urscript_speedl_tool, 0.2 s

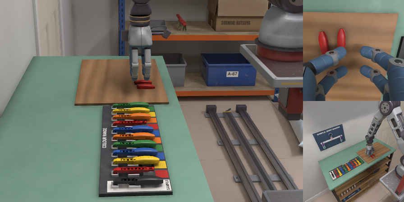R -26 446 1294, 1 100 0, 13 -1 -99, 21, tips 19 -19 146, 18 19 147, -18 19 147, -18 -19 147. Base. Camera 511, 1 38 92, 100 -2 0

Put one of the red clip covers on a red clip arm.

speedl(in_tool([0.026, -0.161, 0.038, 0.02, -0.03, -0.04]), a=5)
rq_move(212)
set_thumb([0.000, 0.000, 0.000])
set_index([0.000, 0.000, 0.000])
set_middle([0.000, 0.000, 0.000])
set_ring([0.000, 0.000, 0.000])
set_base([0.000, 0.000, 0.00])
